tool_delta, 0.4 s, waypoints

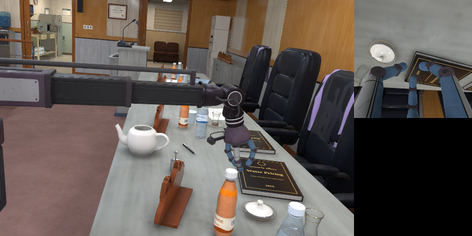R 259 424 986, 29 96 5, 30 -14 94, 31, tips 0 -23 146, 21 11 147, -20 11 147. Camera 547, 2 27 96, 100 -9 0

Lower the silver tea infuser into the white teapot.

R660573479509524480501t500500500i500500500m500499500
